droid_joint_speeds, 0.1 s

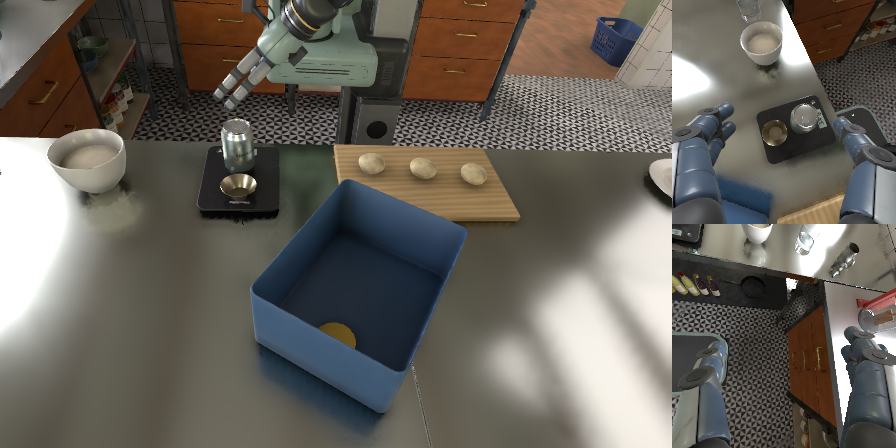R joints -2 114 38 36 -94 5, 528 -8 1222, 24 60 -76, 95 1 31, 126, tips 0 -75 146, 12 74 147, -12 74 147. L joints 92 105 50 41 -113 -11, 179 583 1156, 61 -17 -77, -35 -93 -7, 110, tips 0 64 146, 12 -62 147, -12 -63 147. Torso joints 715. Camera 108 1278 1523, -13 -68 -72, -99 9 9

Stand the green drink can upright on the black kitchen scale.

done
